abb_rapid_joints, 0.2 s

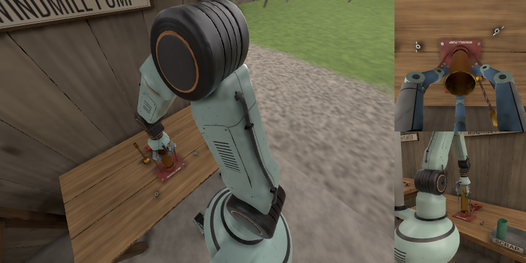R joints -12 20 121 -3 33 -45, 391 86 198, 0 0 -100, 50 87 0, 51, tips 0 -33 146, 29 17 146, -29 17 146. Torso joints 292. Base. Camera 29 162 796, 47 -39 -79, -64 -77 0
MoveAbsJ [-12.2,19.6,120.7,-3.1,33.2,-45.4], vmax, fine, tool0;
g_MoveTo 50.9;
Set_thumb [0.0,-33.1,146.3];
Set_index [29.4,16.6,146.4];
Set_middle [-29.0,16.5,146.2];
Set_torso [292.0];
Set_base [0.0,0.0,0.0];

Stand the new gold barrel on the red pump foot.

MoveAbsJ [-12.2,20.0,121.0,-3.1,32.5,-45.3], vmax, fine, tool0;
g_MoveTo 35.9;
Set_thumb [0.0,-12.1,138.3];
Set_index [2.2,1.9,132.7];
Set_middle [-3.6,2.0,133.6];
Set_base [-0.1,0.0,0.0];
